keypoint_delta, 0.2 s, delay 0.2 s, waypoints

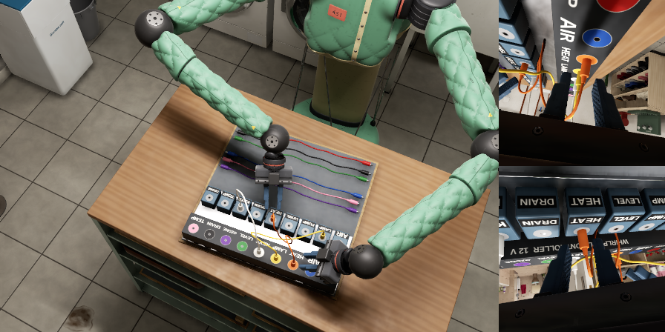R 58 1444 704, -2 71 -71, 100 1 -3, 27. L 149 1421 512, -66 71 26, -37 0 -93, 27. Base. Camera 1541, -1 86 50, 100 1 0

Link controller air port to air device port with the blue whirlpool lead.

R488453541501518521500527533 L536418536529527488529527488 B500500500
